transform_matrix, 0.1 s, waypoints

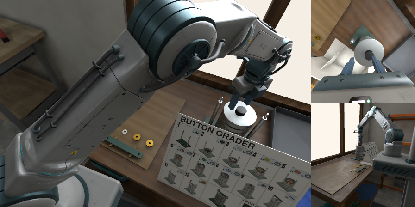R 539 -406 257, -1 -1 -100, 65 -76 0, 54. Base. Camera 59 -264 753, 59 21 -78, 35 -94 2
matrix: 0.764 0.646 -0.006 0.539 0.646 -0.764 -0.012 -0.406 -0.012 0.005 -1.000 0.257; gripper: 0.054
base: 0.000 0.000 0.000

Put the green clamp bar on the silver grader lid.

matrix: 0.710 0.704 -0.028 0.499 0.703 -0.711 -0.028 -0.325 -0.040 0.000 -0.999 0.307
